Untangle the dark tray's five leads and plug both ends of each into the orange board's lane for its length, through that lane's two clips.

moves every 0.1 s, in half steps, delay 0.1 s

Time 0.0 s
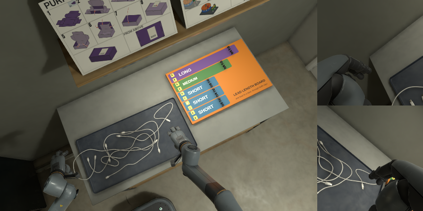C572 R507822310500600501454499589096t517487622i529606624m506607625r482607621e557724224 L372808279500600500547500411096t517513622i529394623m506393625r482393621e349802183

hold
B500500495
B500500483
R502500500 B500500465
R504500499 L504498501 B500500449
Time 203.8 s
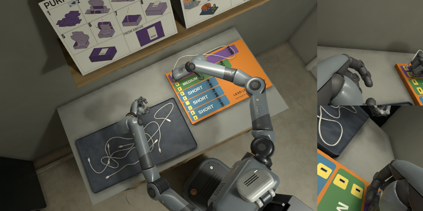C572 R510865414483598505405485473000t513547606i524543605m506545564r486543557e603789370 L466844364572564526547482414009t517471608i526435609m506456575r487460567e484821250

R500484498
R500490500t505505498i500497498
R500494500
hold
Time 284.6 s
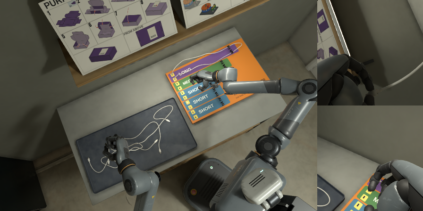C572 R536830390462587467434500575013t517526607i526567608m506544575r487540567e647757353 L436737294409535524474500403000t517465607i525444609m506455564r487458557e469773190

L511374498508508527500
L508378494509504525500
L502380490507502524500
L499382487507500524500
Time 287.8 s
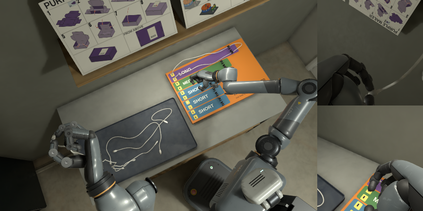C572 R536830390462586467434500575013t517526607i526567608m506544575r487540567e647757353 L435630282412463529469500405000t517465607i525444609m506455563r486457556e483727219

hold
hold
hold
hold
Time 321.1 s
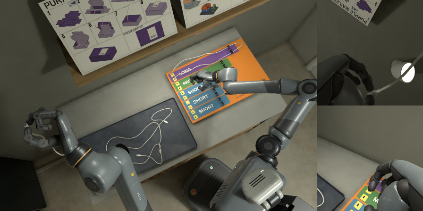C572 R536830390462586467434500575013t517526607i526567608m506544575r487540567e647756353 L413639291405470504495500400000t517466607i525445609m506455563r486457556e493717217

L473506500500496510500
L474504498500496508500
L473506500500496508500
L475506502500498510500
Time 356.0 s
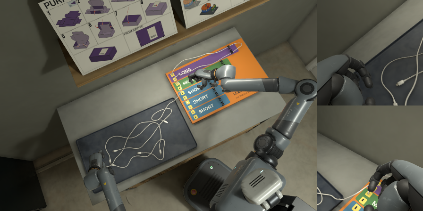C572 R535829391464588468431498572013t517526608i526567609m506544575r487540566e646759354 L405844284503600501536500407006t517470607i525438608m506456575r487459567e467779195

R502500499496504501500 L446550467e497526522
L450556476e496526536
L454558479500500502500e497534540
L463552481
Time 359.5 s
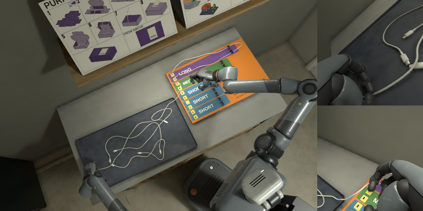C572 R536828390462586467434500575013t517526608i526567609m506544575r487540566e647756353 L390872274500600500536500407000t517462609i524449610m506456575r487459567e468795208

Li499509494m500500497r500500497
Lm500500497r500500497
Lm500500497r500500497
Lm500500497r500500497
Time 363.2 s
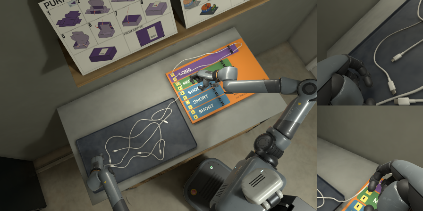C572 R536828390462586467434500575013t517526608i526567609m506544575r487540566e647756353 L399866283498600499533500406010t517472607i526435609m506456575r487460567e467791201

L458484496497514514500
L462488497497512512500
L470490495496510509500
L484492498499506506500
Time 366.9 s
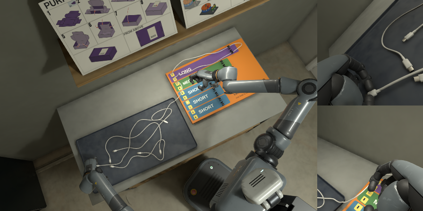C572 R535829390462586467433499574013t517526608i526567609m506544575r487540566e647756353 L389871280494600499530501404000t517466607i525444609m506456567r487460559e468795211

R449494488523462524500 L514446511500498498500r500499499
R449494490523462524500 L529452525502496492500
R451494490524464522500e478546524 L545460537503496488500
R449494488524464522500e482570523 L555462546503494486500
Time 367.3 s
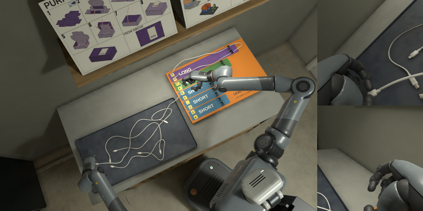C572 R524827388456585471418475551013t517526608i526567609m506544575r487540566e642762358 L392858282496600500531501405000t517466607i525444609m506456564r487458557e467789205

R447492488525460526500 L567456557504492482500
R447490489526458529500 L575454565505492481500e498468500
R447492489528460527500 L580456568507494481500
R451494490525464524500 L579454566507492481500
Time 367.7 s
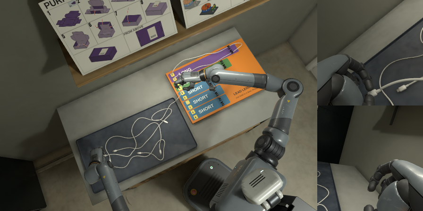C572 R513826386450582472414455524013t517526608i526567609m506544575r487540566e637781363 L405850293506600502536500407000t517466607i525444609m506456564r487458557e466783203

R461494493518472519500 L577454564505492481500
R475496494512482511500 L577454566505492481500
R490498498 L581456566507492481500
L581458566507492481500e497484520
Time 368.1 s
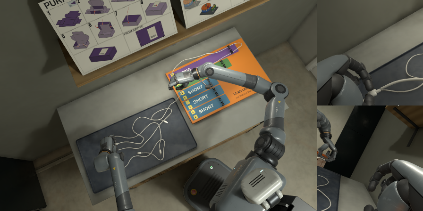C572 R503824384444578472420440494013t517526608i526567609m506544575r487540566e629795364 L425839309522597507542498409000t517466607i525444609m506456564r487458557e466780205

L581464566507492481500e500486525
L580470568507494481500e499494531
L581480566507494481500
L579492566505492481500
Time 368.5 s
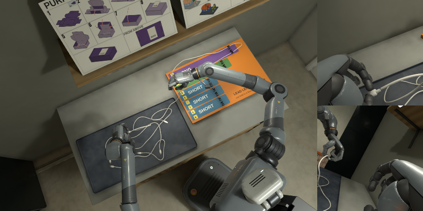C572 R503824384444578472421440493013t517526608i526567609m506544575r487540566e628796364 L443831325534593514546496411000t517466607i525444609m506456564r487458557e465777211

L579496566504492482500
L579502566506492483500
L579508564507492481500e505512547
L579510564507492481500e507508549
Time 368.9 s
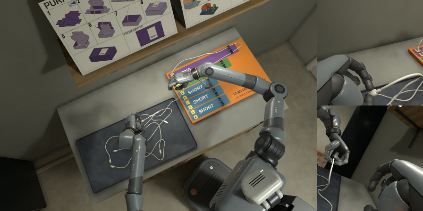C572 R503824384444578472420440493013t517526608i526567609m506544575r487540566e628796364 L461830339546587519551492414000t517466607i525444609m506456564r487458557e466779220

L579510564506492483500e509512547
L579510564506492483500
L579506566506492483500
L579510564506492483500
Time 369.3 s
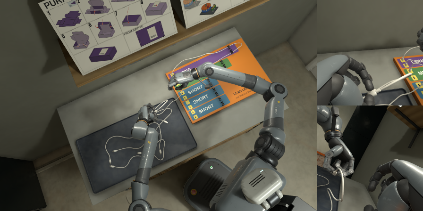C572 R503824384444578472420440493013t517526608i526567609m506544575r487540566e628796364 L477832352555580525554489416000t517466607i525444609m506456564r487458557e468782230

L577510564506492483500
L569508555506492483500
L553506543505494487500e520516538
L532504528502496492500
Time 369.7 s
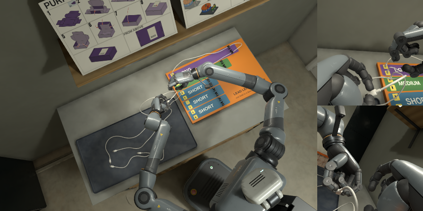C572 R503824384444578472420440493013t517526608i526567609m506544575r487540566e628796364 L496833368564570532557484419000t517466607i525444609m506456564r487458557e473789242

L514502511
R499500498
L500500498
hold
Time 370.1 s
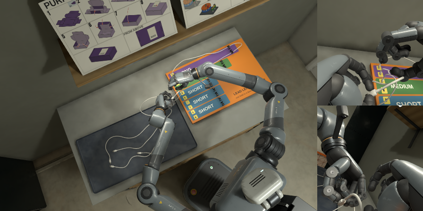C572 R503824384444578472420440493013t517526608i526567609m506544575r487540566e628796364 L501834372566567533558483420000t517466607i525444609m506456564r487458557e475789245

hold
hold
hold
R497510487499504498500t500502500i500499500
R496520474496506493500t500504499i500497499m500500499r500500499
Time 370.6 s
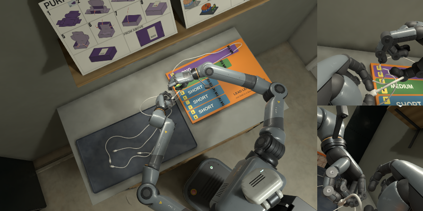C572 R503825384444578472420440494013t517526608i526567609m506544575r487540566e628796364 L501834371566567533558483420000t517466607i525444609m506456564r487458557e475789245

R497522470496506493500t500501500i500499500m500500501r500500501
R501516471497506495500
R505512472m500500501r500500501
R506508475
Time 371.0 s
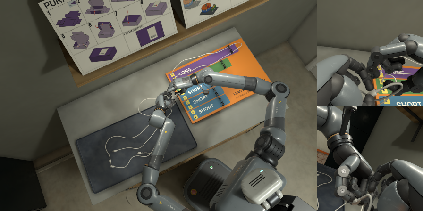C572 R502829377446579472418443499011t517527607i526565609m506544575r487540567e630793364 L501834371566567533558483420000t517466607i525444609m506456564r487458557e475789245

R504504484t500499500e504488501
Re500490502
hold
hold
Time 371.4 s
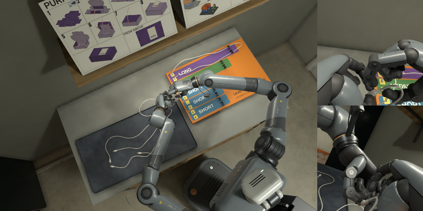C572 R503830375446579472418443499012t517526607i526565609m506544575r487540567e631791364 L501834371566567533558483420000t517466607i525444609m506456564r487458557e475790245

hold
Rt500501500
R499504498t500505500i500496500
R491510494497502503500t501504499i500496499m500500499r500500499
R489512493t500501500i500498500
R495506497498500501500t500502500i499496500
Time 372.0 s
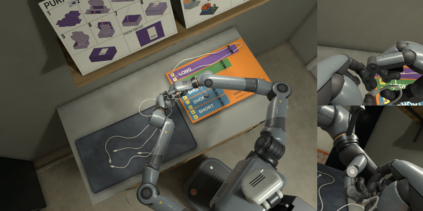C572 R502831374445579472418443500007t517529607i525563609m506544575r487540567e631792364 L501834371566567533558483420000t517466607i525444609m506456564r487458557e475789245

Ri500496501
Rt500503500i500496500m500500501r500500501
R500500498t500503500i499495500
Rt500504500i499495500
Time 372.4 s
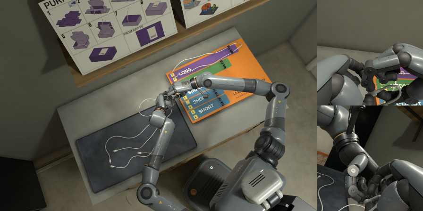C572 R501831374445578471418442500004t517531608i525559609m506544574r487540566e630794364 L501834371566567533558483420000t517466607i525444609m506456564r487458557e475789245

Ri499495500
Rt500499500i499495500
Rt500498500i499495500
Ri499495499
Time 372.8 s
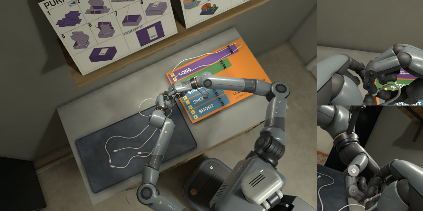C572 R501832374445578471418442500000t517533608i524553609m506544575r487540567e630794364 L501834371566567533558483420000t517465607i525444609m506456564r487458557e475789245

Rt501502500i500497499
Rt501509497i499494496m500500498r500500498
Rt502516493i499489492m500500497r500500497
Rt503520490i499485488
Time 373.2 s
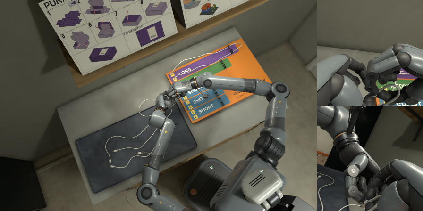C572 R501832374445578471418442500000t517532608i524549609m506544575r487540567e630794364 L501834371566567534558483420000t516465607i525444608m506456564r487458557e475789245

Rm500500497r500500497
Rt504518491i499486490m500500497r500500497
Rt504513494i499490493m500500497r500500497
Rt503511496i499493495m500500497r500500497
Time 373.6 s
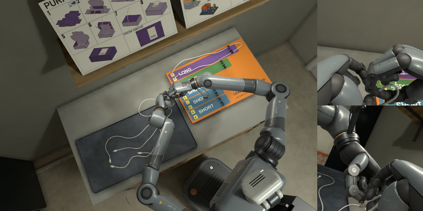C572 R501832373445578471418442500000t515534608i524549609m506544572r487540563e630794364 L501834371566567534558483420000t516465607i525444608m506456564r487458557e475789245

Rm500500497r500500497
Rm500500497
Rt503513494i499491493m500500497r500501497
Rt504514493i499489492m500500497
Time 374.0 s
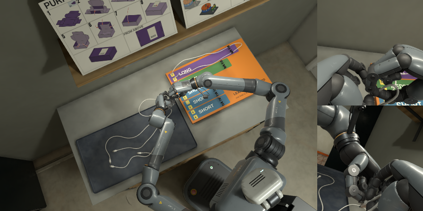C572 R501832374445578471418442500000t515534609i524549609m506544567r487540559e631794364 L501834371566567533558483420000t516465607i525444608m506456564r487458557e475789245

Rt504517491i499487490 Lt502492497i499508495m500499499r500499500
Rt505518490i499486489m500501498r500501499 Lt501497499i500503498m500499500r500499500
Rt505520489i499485488 Lt500501500i500499500m500501500r500501500
Rr500502499 Lt500502500m500501501r500501500
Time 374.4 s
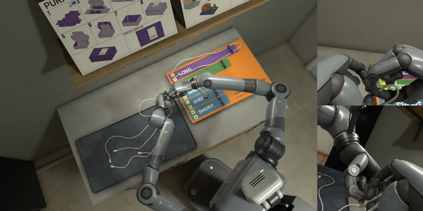C572 R501832373445578471418442500000t515534609i524549609m506544565r487541557e631794364 L501834371566567533558483420000t516465607i525444608m506455564r486457557e475789245

R498498500t505518490i499486489 Lt500503500i500498500
Rt504513494i499490493m500500499 Lt500503500i500497500
Rt503511495i499492495 Lt500504500i500495500
Lt500502500i500495500
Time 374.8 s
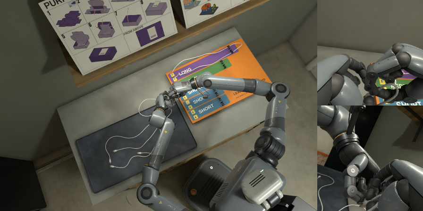C572 R501831374445578471418442500000t515534609i524549609m506545563r486543556e630794364 L501834371566567533558483420002t516468607i525442608m506456564r487458557e475789245

Lm500500503r500501503
Lm500500506r500501505
Lt501501501i500499501m500500506r500501507
Lm500500506r500501506
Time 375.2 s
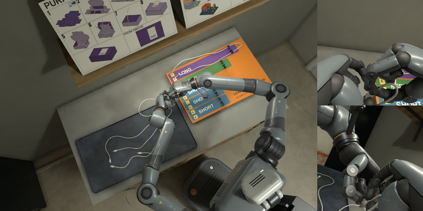C572 R501831374445578471418442500000t515534609i524549609m506545563r486543556e630794364 L501834371566567533558483420006t516470607i525437608m506456567r487459559e475790245

Lm500500505r500500505
Lr500500503
hold
hold
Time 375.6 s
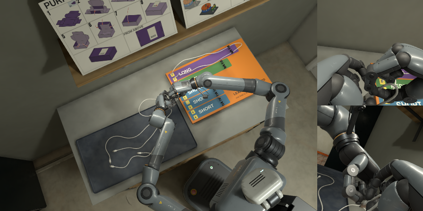C572 R501831374445578471418442500000t515534609i524549609m506545563r486543556e630794364 L501834371566567533558483420008t517471608i525437609m506456574r487460566e475789245

L498504500
L494506499
L494508499
L494508501
L498506500
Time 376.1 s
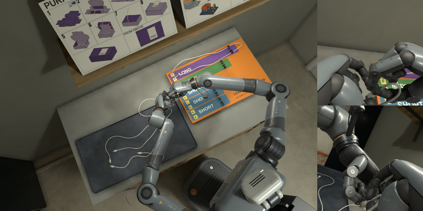C572 R501831374445578471418442500000t515534609i524549609m506545563r486543556e630794364 L500835371566567534558483420008t517471608i525437609m506456574r487460566e475790245

hold
hold
Lt500497500i500503500
Lt500495500i499505500
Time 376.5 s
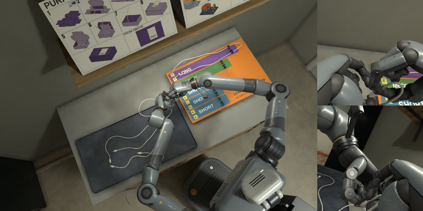C572 R501831374445578471418442500000t515534609i524549609m506545563r486543556e630794364 L499836371566567533558483420008t517471608i525437609m506456574r487460566e475790245

Li500505500
Lt500501500i499505500
Li499505500
Li499506500
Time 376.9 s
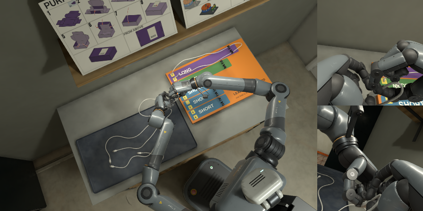C572 R501831374445578471418442500000t515534609i524549609m506545563r486543556e630794364 L499836371566567533558483420002t517468608i525443609m506456574r487460566e475790245

Li499506500
Lt501497499i500502498
Lt501492497i500505495m500500498r500500498
Rt503512494i499490493m500500501 Lt501487495i499508493m500500497r500500497
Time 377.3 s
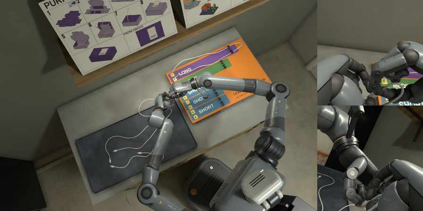C572 R501831373445578471418442500000t515534609i524549609m506545563r486543556e630794364 L499836371566567533558483420001t517469608i525446609m506456574r487460566e475790245

Rt503511495i499492494 Li499509494
Lt502488495i499511493m500500497r500500497
Lt501492497i499508496m500500497r500500497
Lt501495498i499506497m500500497
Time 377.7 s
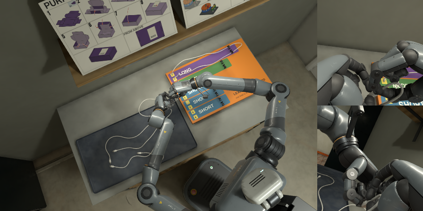C572 R501831374445578471418442500000t515534609i524549609m506545564r486543556e630794364 L499836371566567533558483420000t517467607i525446609m506456571r487460563e475790245

Lm500500497r500500497
Lm500500497
Lm500500497r500499497
hold
Lm500500497r500499498
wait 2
